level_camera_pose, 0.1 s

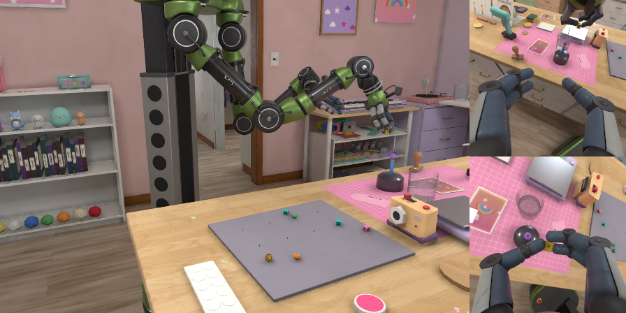R 497 269 1181, 15 80 -58, -69 -33 -64, 4, tips 0 -11 129, 12 6 129, -12 13 131. L 396 242 1457, 57 50 -65, -75 0 -66, 44, tips 0 31 145, 12 -30 146, -12 -30 146. Base. Camera 467, 0 28 96, 100 2 0
R624567545515580442431467436004t500500500i500500500m500500500 L599560614557550435425500434044t500500500i500500500m500500500 B500500500

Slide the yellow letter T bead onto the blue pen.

R627568550514580442430467437000t500503498m500495498
